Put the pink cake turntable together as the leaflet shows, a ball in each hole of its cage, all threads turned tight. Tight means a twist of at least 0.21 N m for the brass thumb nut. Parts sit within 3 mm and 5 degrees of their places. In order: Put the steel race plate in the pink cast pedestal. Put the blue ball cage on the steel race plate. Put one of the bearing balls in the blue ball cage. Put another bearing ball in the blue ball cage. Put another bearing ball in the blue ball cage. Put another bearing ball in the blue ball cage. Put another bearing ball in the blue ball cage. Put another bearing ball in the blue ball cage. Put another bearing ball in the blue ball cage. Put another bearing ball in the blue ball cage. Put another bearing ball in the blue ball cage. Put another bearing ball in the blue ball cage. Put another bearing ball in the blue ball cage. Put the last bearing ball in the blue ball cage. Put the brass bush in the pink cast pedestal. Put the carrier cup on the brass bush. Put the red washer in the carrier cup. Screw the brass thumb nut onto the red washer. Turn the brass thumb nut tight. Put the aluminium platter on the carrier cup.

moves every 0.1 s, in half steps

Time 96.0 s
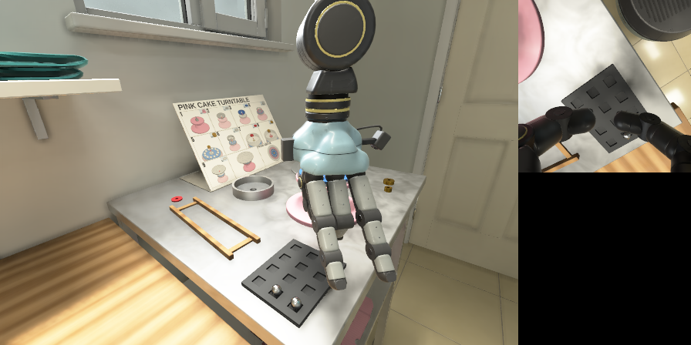C521 R522559333501600500515500401019t500478658i530623659m500520660r470621661e563380327

R427534443r500503497
R434532448r500503497
R442532454r500503497
R453534463
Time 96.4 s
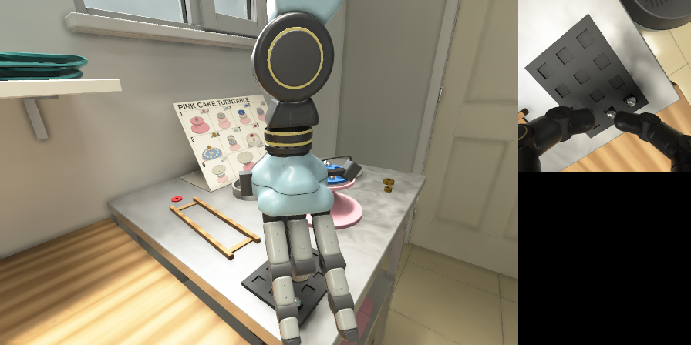C521 R508567323501600500515500401019t500478658i530623659m500520660r470619662e550388321

R464536471r500503497
R481536486r500506494
R494536495
R500528500
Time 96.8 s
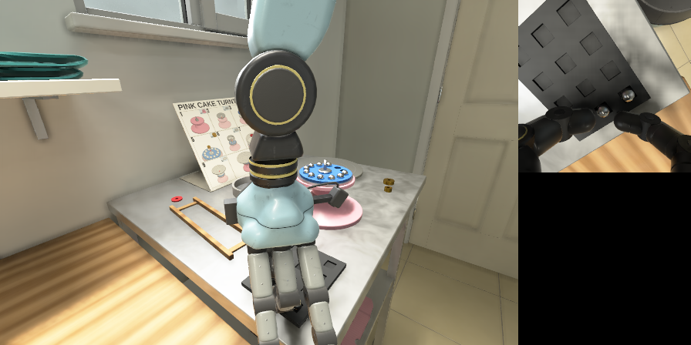C521 R504575320501600500515500401019t500478658i530623659m500520660r470619662e541395318

R500520500
R502510501
hold
hold
